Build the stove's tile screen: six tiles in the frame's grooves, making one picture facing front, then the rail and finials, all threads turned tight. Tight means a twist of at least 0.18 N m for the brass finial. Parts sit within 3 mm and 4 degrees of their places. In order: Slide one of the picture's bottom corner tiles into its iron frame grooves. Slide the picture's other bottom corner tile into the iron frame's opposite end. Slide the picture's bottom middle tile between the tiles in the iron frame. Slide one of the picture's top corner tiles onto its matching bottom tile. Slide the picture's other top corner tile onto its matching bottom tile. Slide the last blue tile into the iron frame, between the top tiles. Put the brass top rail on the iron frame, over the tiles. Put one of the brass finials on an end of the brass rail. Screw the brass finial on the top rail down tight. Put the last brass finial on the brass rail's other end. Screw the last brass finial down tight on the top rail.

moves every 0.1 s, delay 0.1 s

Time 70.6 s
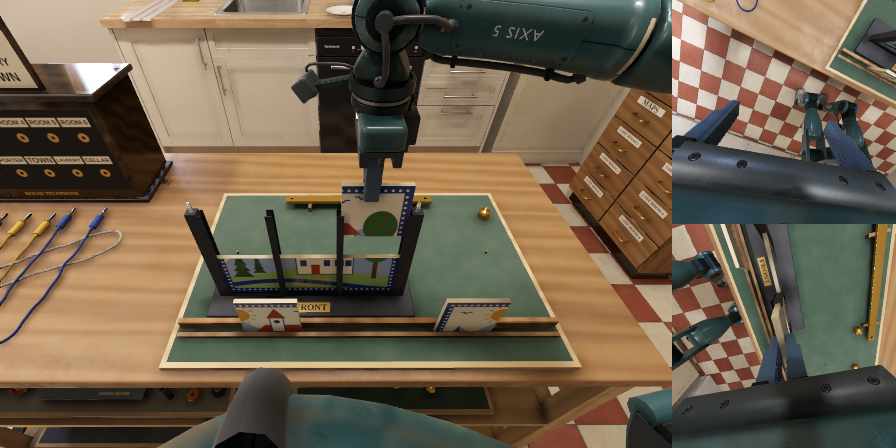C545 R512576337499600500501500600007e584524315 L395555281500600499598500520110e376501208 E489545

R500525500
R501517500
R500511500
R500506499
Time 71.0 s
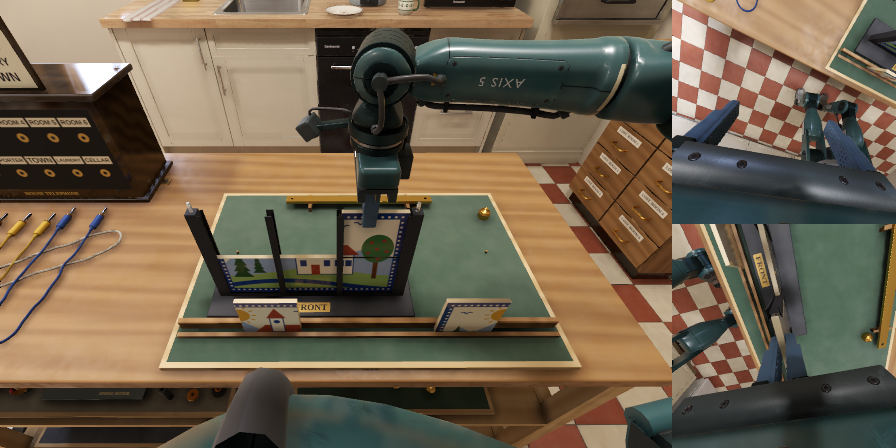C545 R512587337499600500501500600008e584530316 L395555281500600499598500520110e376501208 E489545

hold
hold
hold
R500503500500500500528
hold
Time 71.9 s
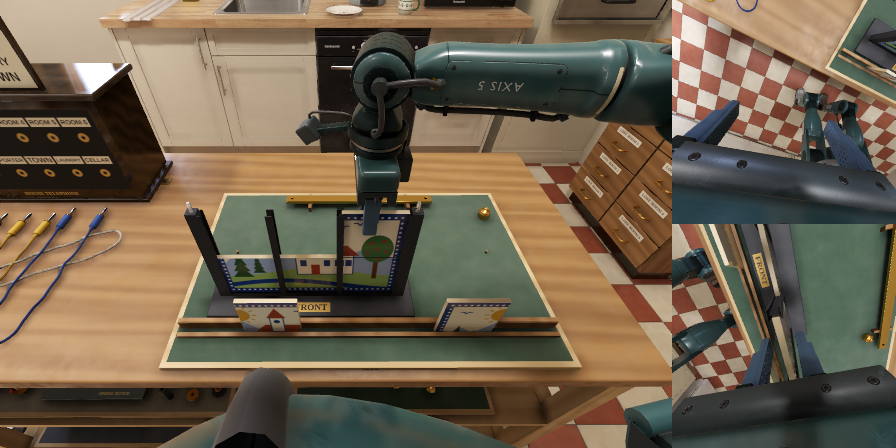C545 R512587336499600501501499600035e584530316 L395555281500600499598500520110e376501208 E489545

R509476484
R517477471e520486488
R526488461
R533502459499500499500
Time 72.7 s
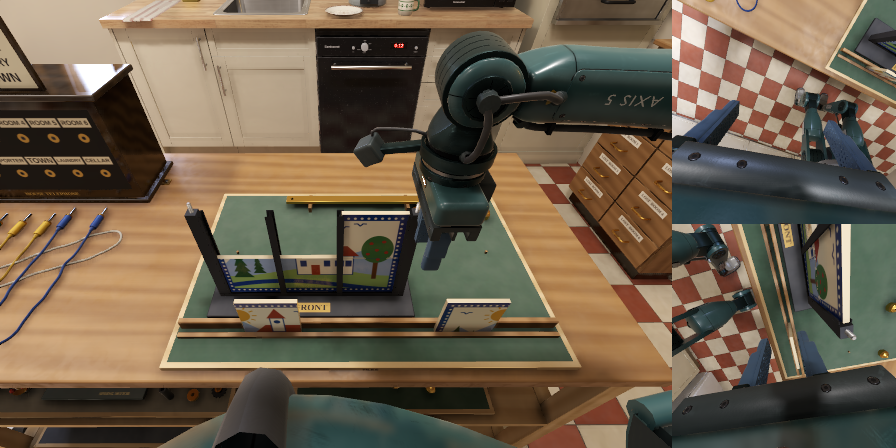C545 R529582317500600501501499600035e605530303 L395555281500600499598500520110e376501209 E489545

R540542504
R538540504
R529533503
R519525502
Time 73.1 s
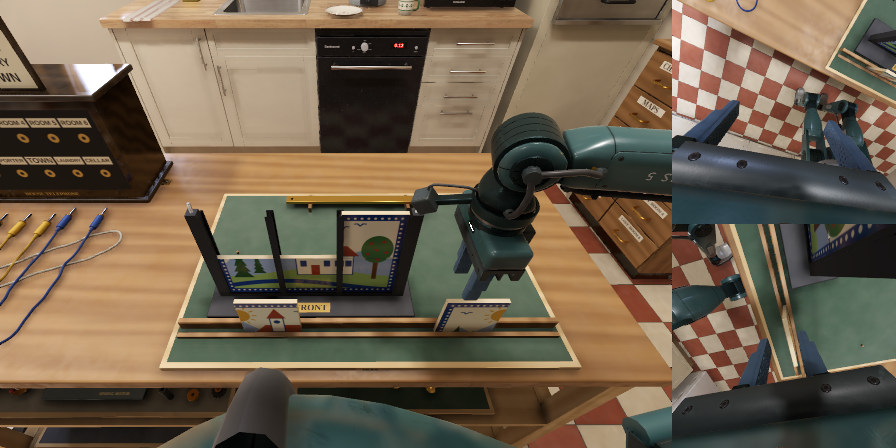C545 R548602318500600500501500600035e617539290 L395555281500600499598500520110e376501208 E489545

R509514501
hold
hold
hold
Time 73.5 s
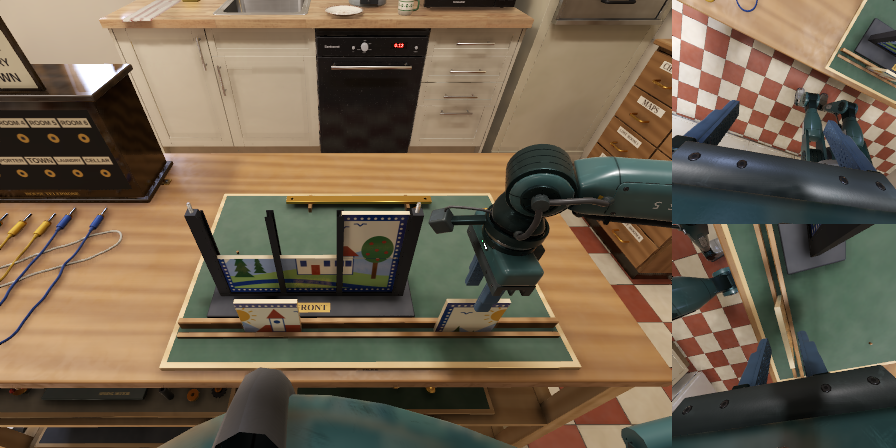C545 R554609318500600500501500600035e620541286 L395555281500600499598500520110e376501208 E489545

hold
hold
R499500501
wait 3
R500510500e499500502
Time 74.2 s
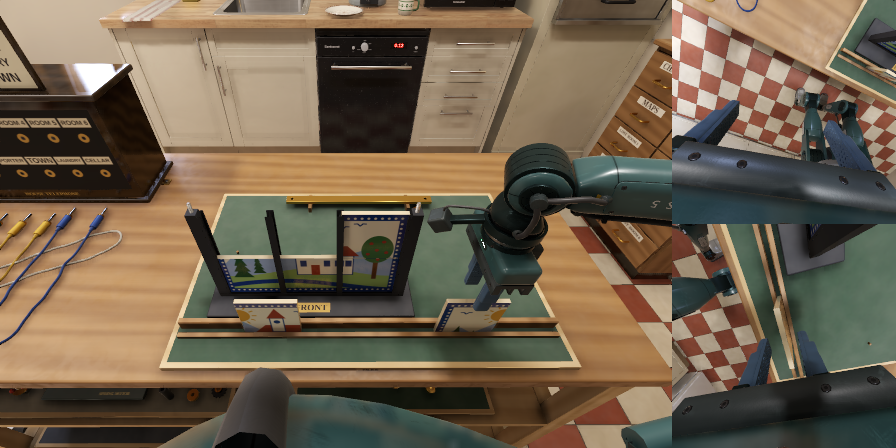C545 R553609318500600500501500600035e620541287 L395555281500600499598500520110e376501208 E489545

R499520500e498501504
R499522500
R500517499
R500509499
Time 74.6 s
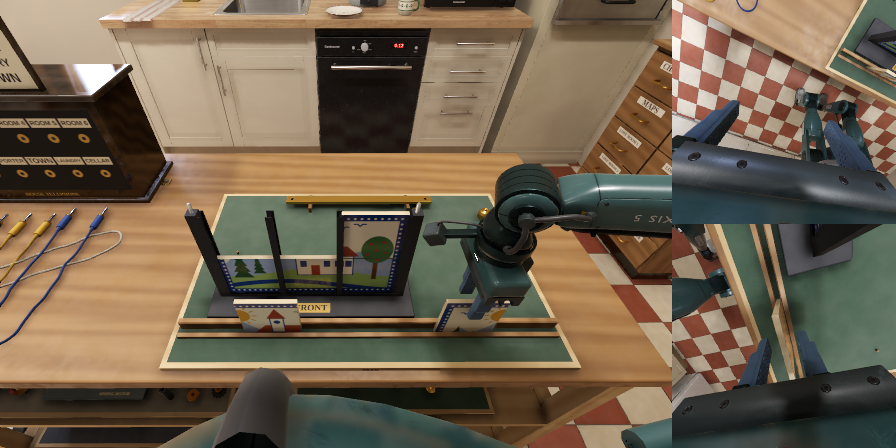C545 R553616318500600500501500600035e619542288 L395556281500600499598500520110e376501208 E489545

R500503500
hold
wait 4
R501500500
hold
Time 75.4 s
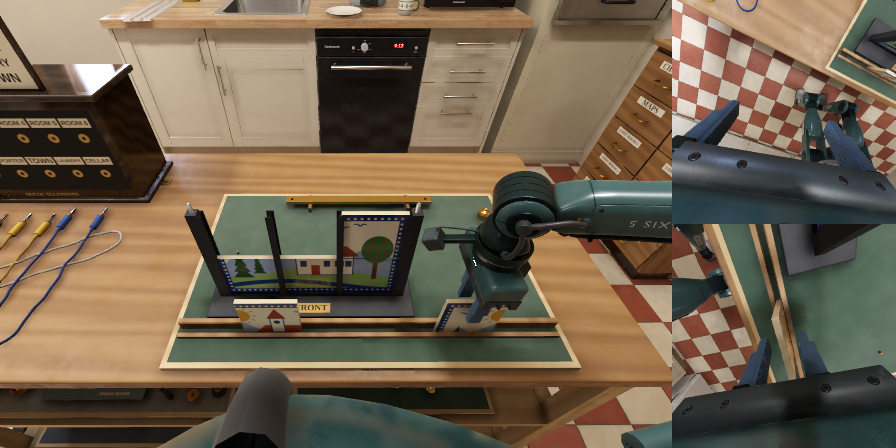C545 R553617318500600500501500600035e619543288 L395556281500600499598500520110e376501208 E489545

hold
hold
R500500500500500500465
hold
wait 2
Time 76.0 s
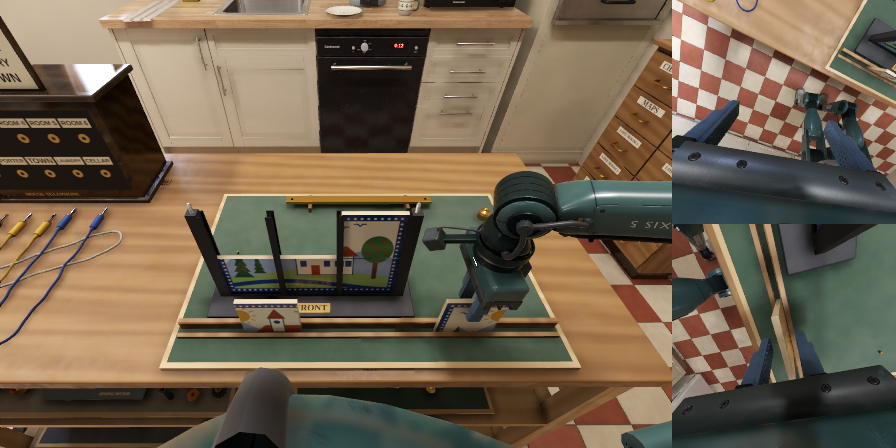C545 R554617318500600500501500600027e619543288 L395556281500600499598500520110e376501209 E489545

hold
hold
hold
hold
R500494500
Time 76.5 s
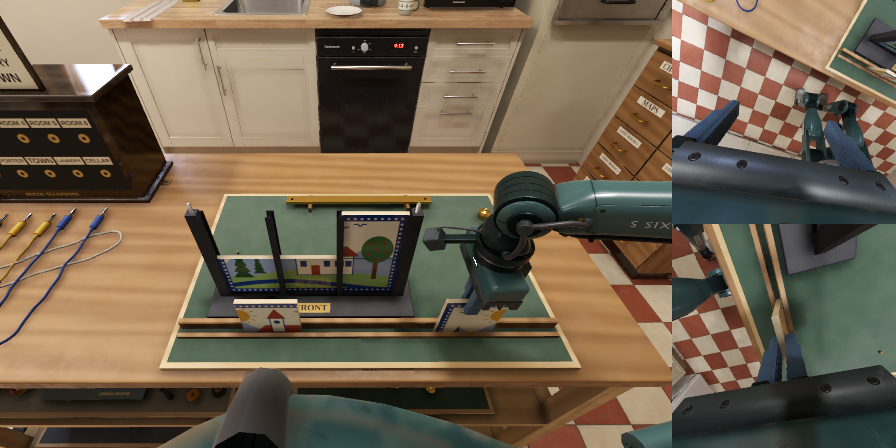C545 R554617318500600500501500600008e619543288 L395556281500600499598500520110e376501209 E489545

R500484500
R500470500
R500459500
R498451500
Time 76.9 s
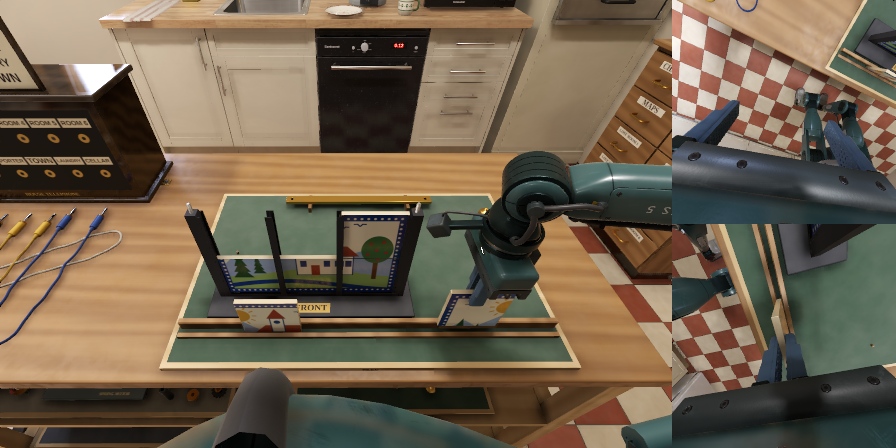C545 R554609318500600500501500600007e620541287 L395556281500600499598500520110e376501208 E489545

R497447501
R496444501
R494443501e494480506
R491443502
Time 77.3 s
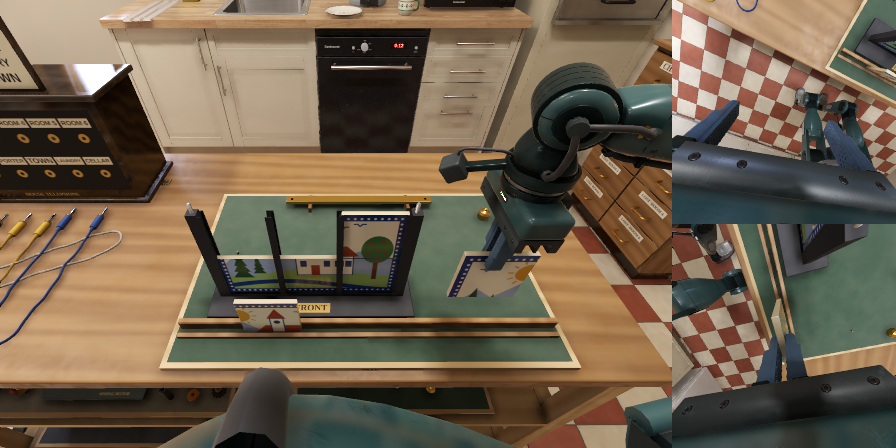C545 R552586318500600500501500600007e620536286 L395556281500600499598500520110e376501209 E489545

R487444503
R479448504
R470454506
R460463508
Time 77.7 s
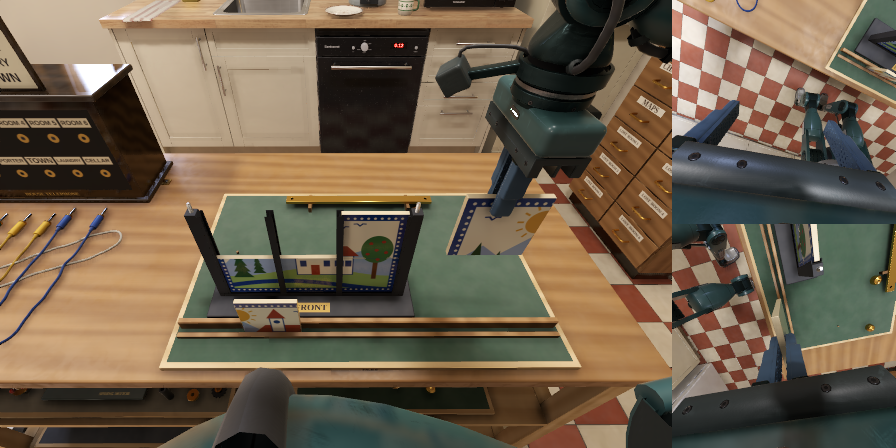C545 R545562320500600500501500600007e614526292 L395555281500600499598500520110e376501209 E489545

R453474509e459474529
R449484510
R447492510
R445497511
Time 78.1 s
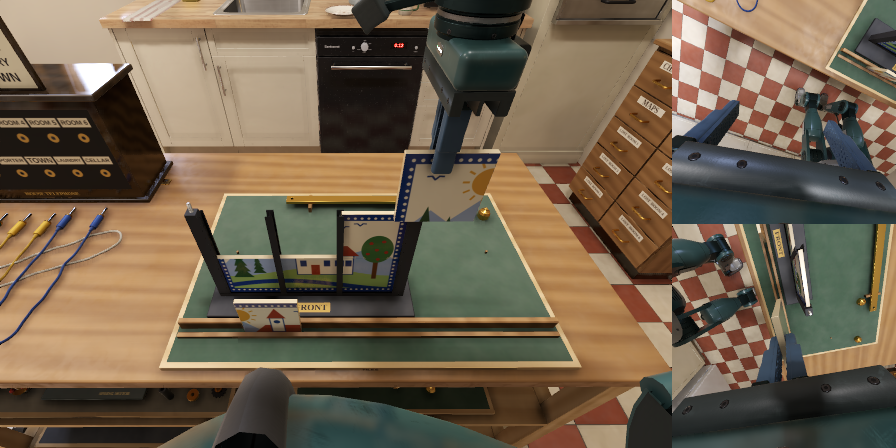C545 R525552324500600500501500600007e598516305 L395555281500600499598500520110e376501209 E489545

R445500511
R446500510
R446500510e449492512
R446501510e448493508
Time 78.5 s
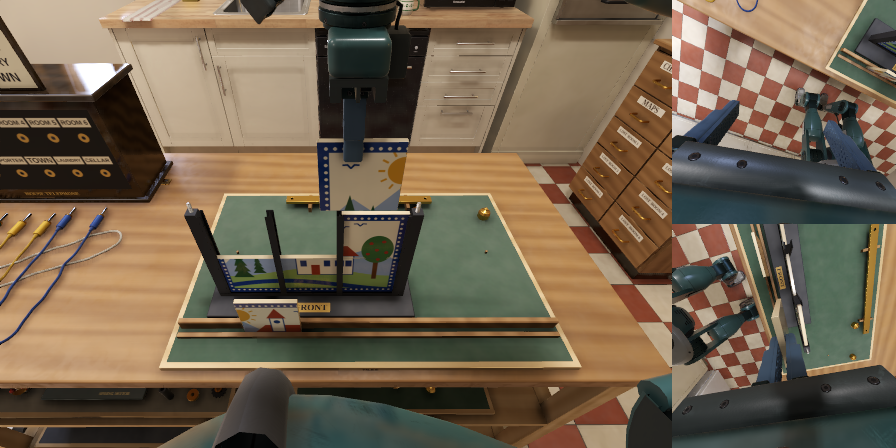C545 R502552328500600499501501600007e576512314 L395555281500600499598500520110e376501208 E489545

R446501511
R447501511
R447500511
R448502510
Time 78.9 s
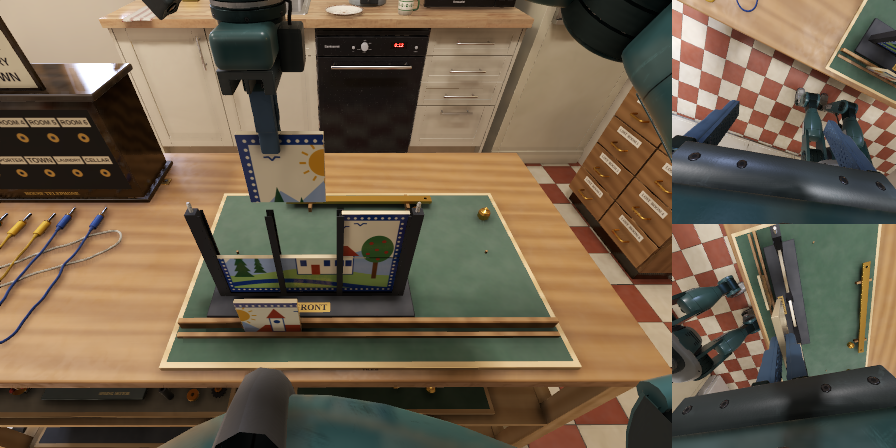C545 R479552333500600499501501600007e553510316 L395555281500600499598500520110e376501208 E489545

R451505510
R464511508
R481516505
R495515503
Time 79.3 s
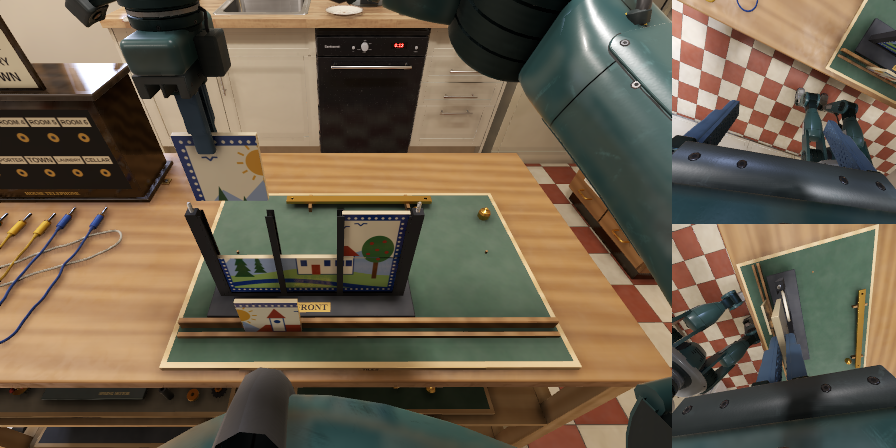C545 R461555336500600500501500600007e532512314 L395555281500600499598500520110e376501209 E489545

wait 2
R500499500
hold
R500501500
R499503500
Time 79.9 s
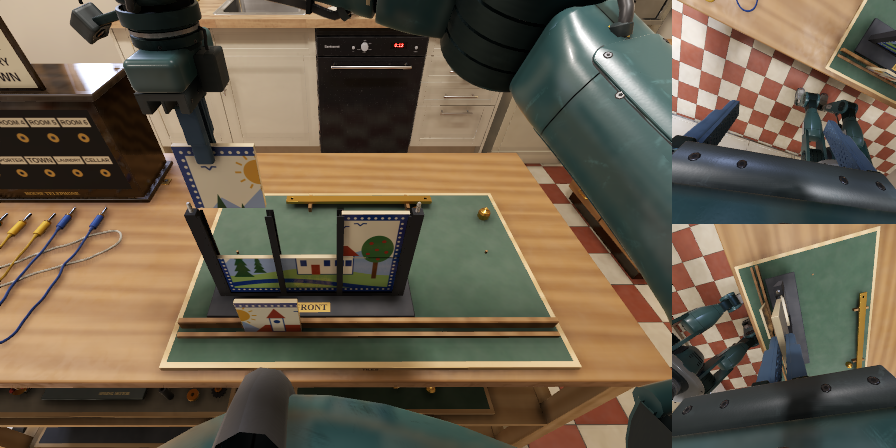C545 R460558337500600500501500600007e530514314 L395555281500600499598500520110e376501208 E489545

R499505501501500499500
R499506500
R500505500
R501505500
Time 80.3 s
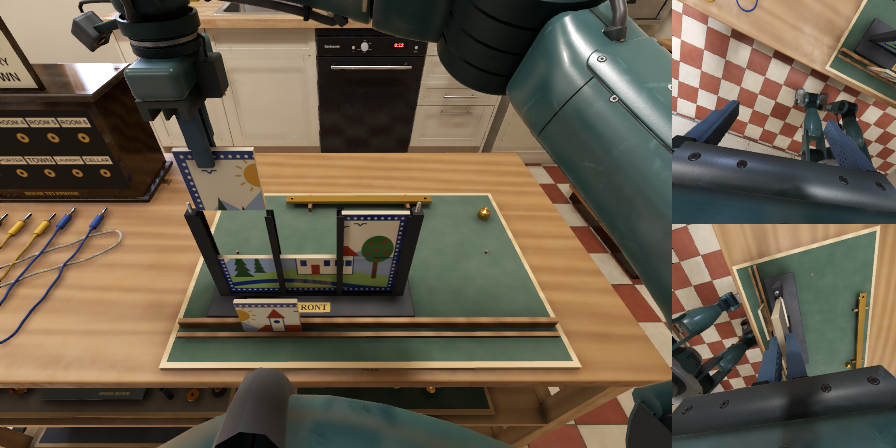C545 R459560337500600501501499600007e530515314 L395555281500600499598500520110e376501208 E489545

R501505500
R500506500
R499506500
R500504500
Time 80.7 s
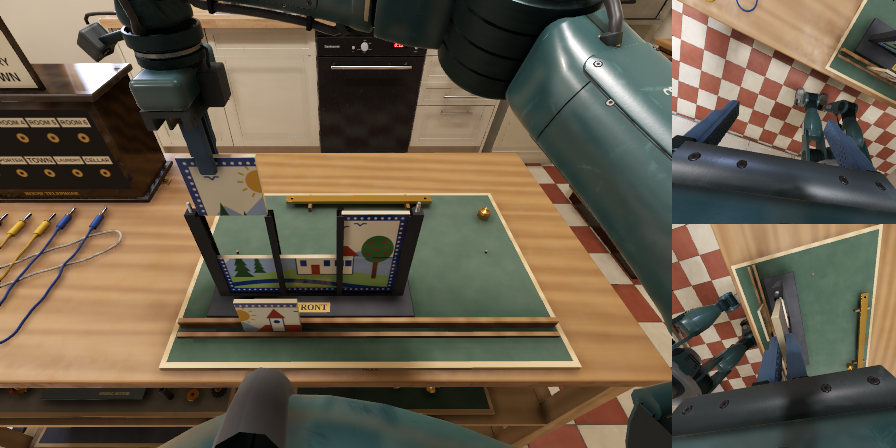C545 R460562337500600501501499600007e530516315 L395555281500600499598500520110e376501208 E489545

hold
hold
hold
R500511500
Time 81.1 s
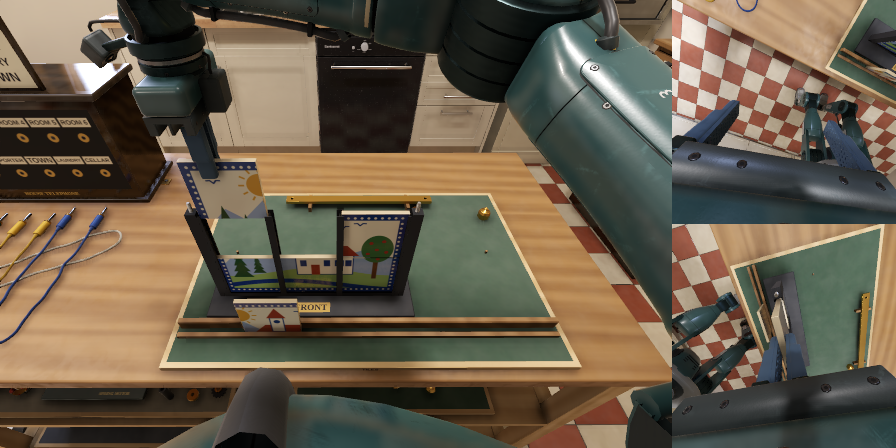C545 R460564337500600501501499600007e530517315 L395555281500600499598500520110e376501208 E489545

R500525500
R500537500
R500541500
R500535499
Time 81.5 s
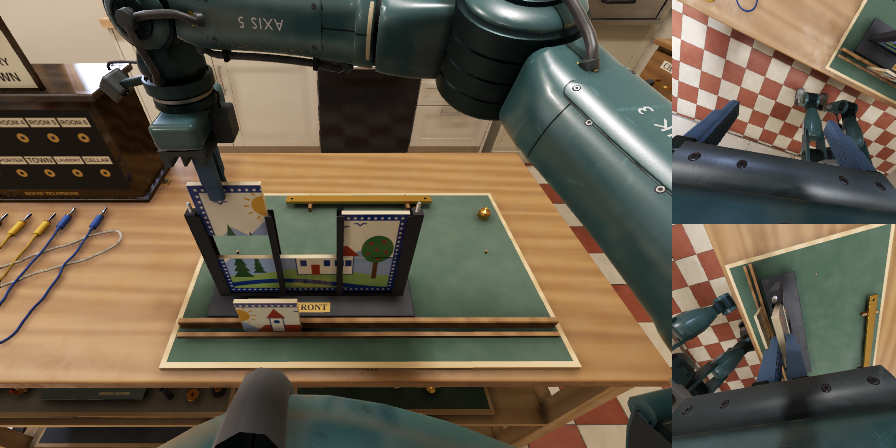C545 R460575337501600501501499600007e531521316 L395555281500600499598500520110e376501208 E489545

R500525500
R500517500
R500512500
R500506500
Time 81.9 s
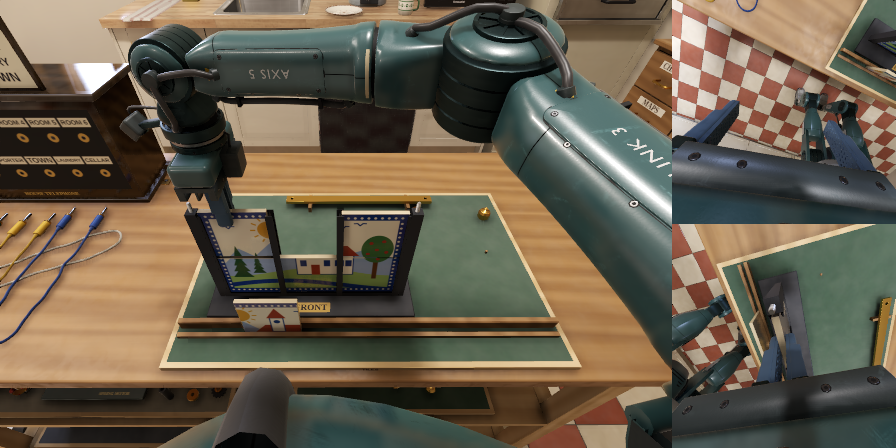C545 R460586337501600501501499600007e531527318 L395555281500600499598500520110e376501208 E489545

hold
hold
R500500500499500500540
hold
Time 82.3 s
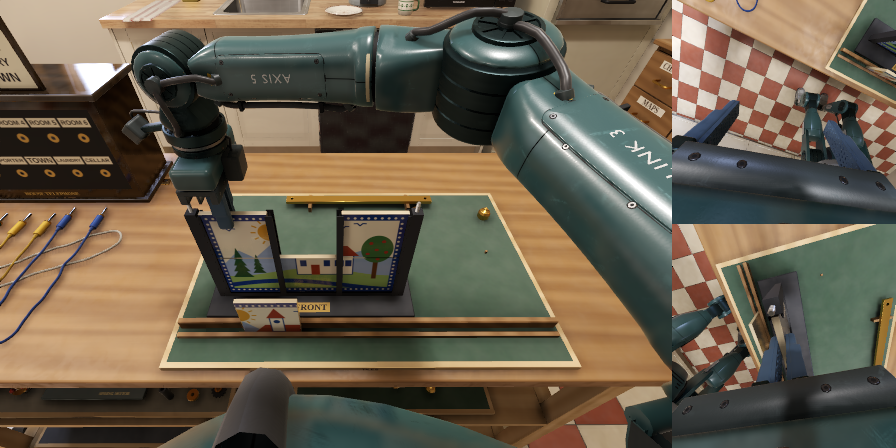C545 R459586337500600501501499600007e532528318 L395555281500600499598500520110e376501209 E489545

R500498500
R500496500
R500492500
R500486500
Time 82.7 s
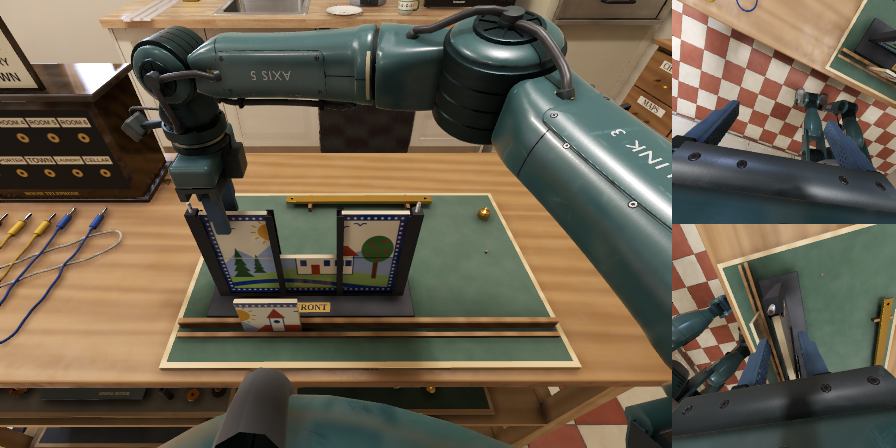C545 R460585337500600500501500600041e532528318 L395555281500600499598500520110e376501209 E489545

R500476500
R500469500
R500470499
R500476500
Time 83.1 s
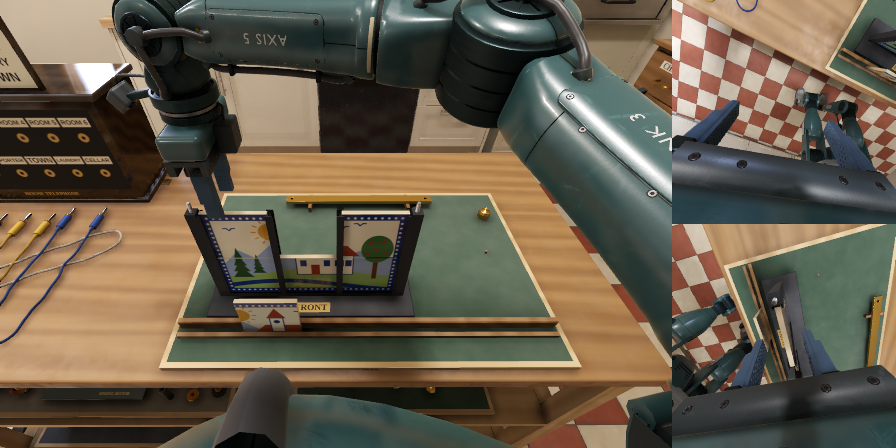C545 R460575337500600500501500600047e531523317 L395555281500600499598500520110e376501209 E489545

R500487500
hold
R500500500
hold
B500500501
B500497509
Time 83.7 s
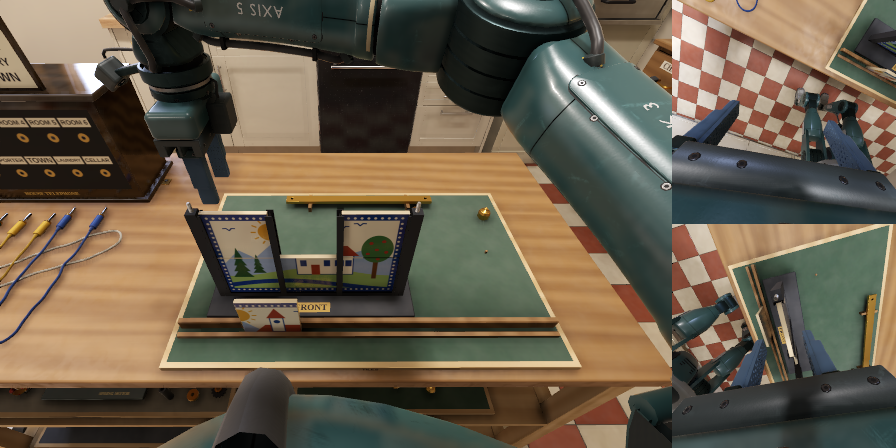C545 R460570337500600500501500600047e531520316 L395555281500600499598500520110e376501209 E489545

B499493523
B498488539
B497484553
B497481564
